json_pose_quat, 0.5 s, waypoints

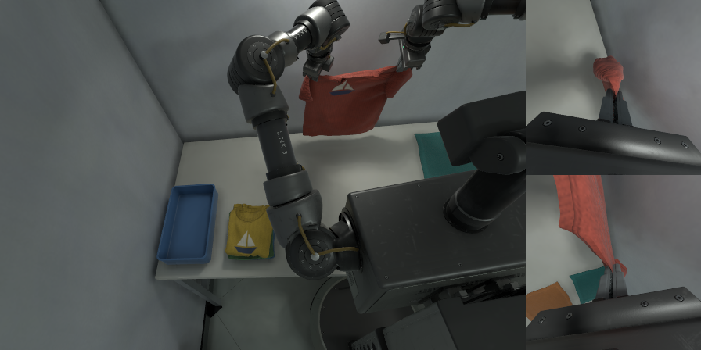R 619 -153 446, 38 -6 -92, 91 -13 38, 2. L 658 109 445, 38 -5 -92, 72 -61 33, 4. Base. Camera -120 300 1074, 56 4 -83, -13 -98 -14
{"right": {"position": [0.619, -0.153, 0.446], "rotation": [0.148, 0.742, 0.641, 0.127], "gripper": 0.002}, "left": {"position": [0.658, 0.109, 0.445], "rotation": [0.106, 0.883, 0.428, 0.162], "gripper": 0.004}, "base": [0.000, 0.000, 0.000]}

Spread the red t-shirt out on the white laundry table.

{"right": {"position": [0.392, -0.120, 0.256], "rotation": [0.035, 0.756, 0.653, 0.028], "gripper": 0.000}, "left": {"position": [0.432, 0.145, 0.255], "rotation": [0.023, 0.879, 0.475, 0.039], "gripper": 0.005}}
